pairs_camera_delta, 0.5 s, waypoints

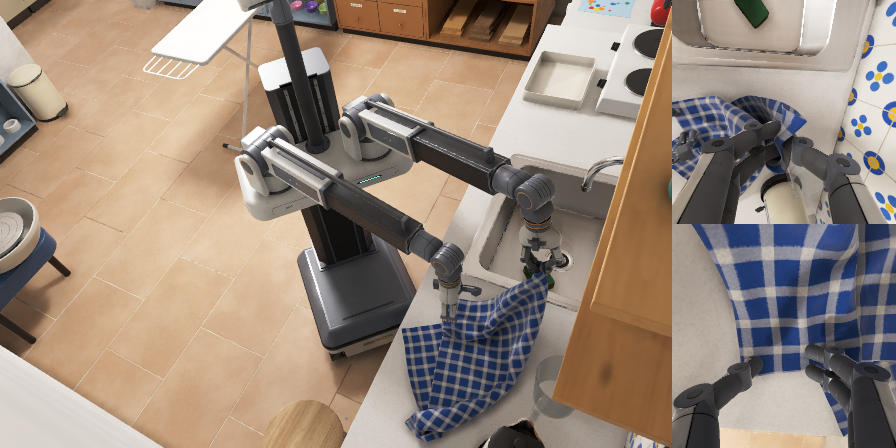R 336 243 1520, 22 63 75, -31 77 -56, 44, tips 0 -31 145, 12 29 146, -12 30 146. L 516 110 1311, 31 73 60, 81 13 -58, 0, tips 0 4 144, 12 -10 145, -12 -8 146. Camera 2336, -17 -60 -78

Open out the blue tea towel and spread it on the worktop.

R: position x=+3 y=+8 z=+11 rotation rx=+0.1 ry=+0.1 rz=-0.1 grip=+1 thumb thumb_x=+0 thumb_y=+0 thumb_z=+0 index index_x=+0 index_y=+0 index_z=+0 middle middle_x=+0 middle_y=+0 middle_z=+0 | L: position x=+0 y=+0 z=+0 thumb thumb_x=+0 thumb_y=-27 thumb_z=-18 index index_x=+0 index_y=+20 index_z=-10 middle middle_x=+0 middle_y=+22 middle_z=-12
